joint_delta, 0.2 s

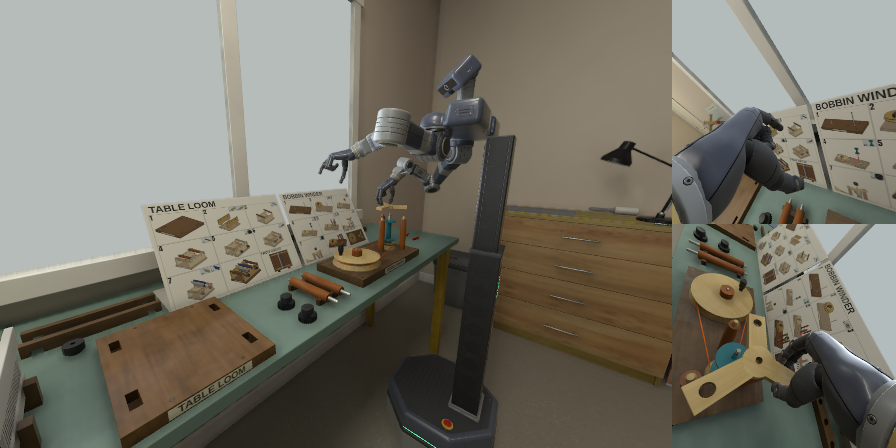R joints 42 57 -84 122 51 -76 19, 377 -25 262, 0 -1 -100, 61 79 -1, 27, tips 15 25 124, 23 68 125, 6 68 125, -10 43 56, -22 42 51. L joints 82 97 -83 131 39 -80 90, 462 340 412, 39 13 -91, -76 -51 -40, 57, tips 15 2 124, 15 -96 125, 6 -44 74, -10 -40 66, -22 -39 60. Torso joints 820. Base. Camera -215 1183 438, 60 -77 -21, -79 -61 0

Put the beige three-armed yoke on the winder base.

R454491487496480509516486t501517496i499493498m500492498r500500500l501499501 L500501502501503499500501t500500501i500500500m500500499r500500500l500500500 T499 B500500500
